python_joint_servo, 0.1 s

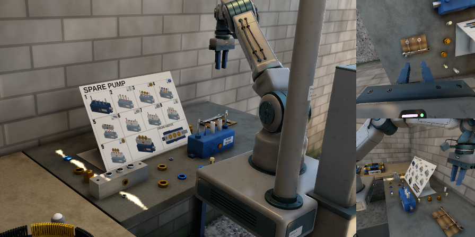R joints 15 47 -29 56 20 81 -39, 628 -307 272, -1 -1 -100, -1 100 -1, 27. Torso joints 577. Base. Camera -526 845 587, 74 -59 -33, -61 -79 4
arm.servo_j([0.257, 0.818, -0.509, 0.978, 0.355, 1.420, -0.683])
arm.gripper.move(0.027)
torso.move(0.577)
base.move(0.000, 0.000, 0.000)

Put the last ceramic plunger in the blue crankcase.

arm.servo_j([0.256, 0.810, -0.511, 0.989, 0.354, 1.416, -0.686])
base.move(0.014, 0.000, 0.000)
